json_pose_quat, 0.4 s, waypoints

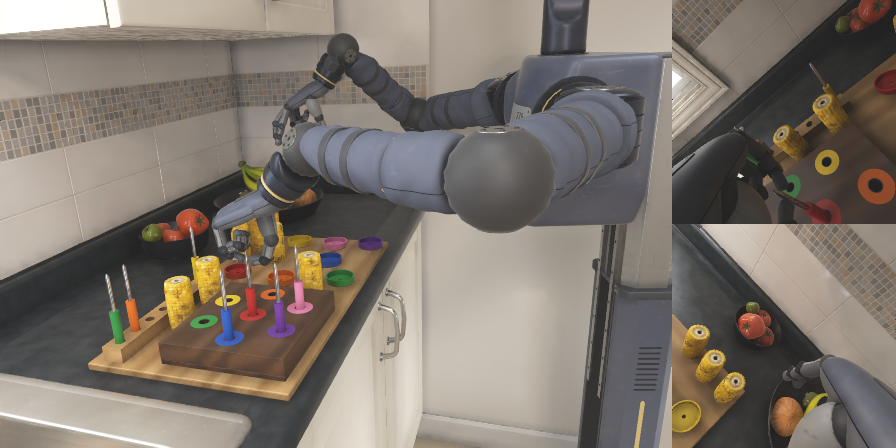R 544 -284 246, 0 0 -100, 100 0 0, 96, tips 15 -12 123, 23 106 124, 6 106 125, -10 40 66, -21 39 60. L 571 222 132, 11 -1 -99, -97 23 -10, 3, tips 17 -32 107, 19 -57 109, 6 -44 65, -10 -41 58, -22 -41 53. Base. Camera 353 971 437, 9 -95 -31, -100 -8 -6
{"right": {"position": [0.544, -0.284, 0.246], "rotation": [0.000, -0.707, -0.707, 0.000], "gripper": 0.096, "thumb": [0.015, -0.012, 0.123], "index": [0.023, 0.106, 0.124], "middle": [0.006, 0.106, 0.125], "ring": [-0.010, 0.040, 0.066], "little": [-0.021, 0.039, 0.060]}, "left": {"position": [0.571, 0.222, 0.132], "rotation": [0.040, -0.619, 0.784, -0.035], "gripper": 0.003, "thumb": [0.017, -0.032, 0.107], "index": [0.019, -0.057, 0.109], "middle": [0.006, -0.044, 0.065], "ring": [-0.010, -0.041, 0.058], "little": [-0.022, -0.041, 0.053]}, "base": [0.000, 0.000, 0.000]}

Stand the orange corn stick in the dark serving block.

{"left": {"position": [0.598, 0.225, 0.182], "rotation": [0.035, -0.587, 0.808, -0.033], "gripper": 0.007, "thumb": [0.017, -0.031, 0.106], "index": [0.018, -0.063, 0.108], "middle": [0.006, -0.043, 0.073], "ring": [-0.010, -0.040, 0.064], "little": [-0.022, -0.040, 0.058]}}
